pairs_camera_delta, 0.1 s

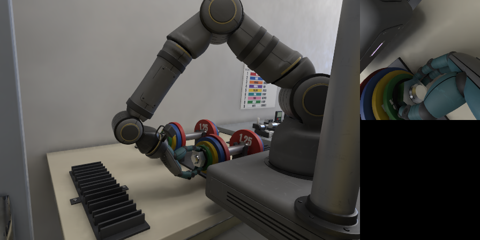R 46 109 576, 81 -7 58, 5 100 6, 40, tips 13 12 105, 20 64 105, 5 65 105. Base. Camera 301, 4 -98 -18

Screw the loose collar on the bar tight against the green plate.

position x=+0 y=+0 z=+0 rotation rx=+0.2 ry=+0.0 rz=+0.1 grip=-19 thumb thumb_x=+3 thumb_y=+36 thumb_z=-12 index index_x=-2 index_y=-18 index_z=-4 middle middle_x=+0 middle_y=-17 middle_z=-6 | base forward=+0 left=+0 turn_left=+0.0
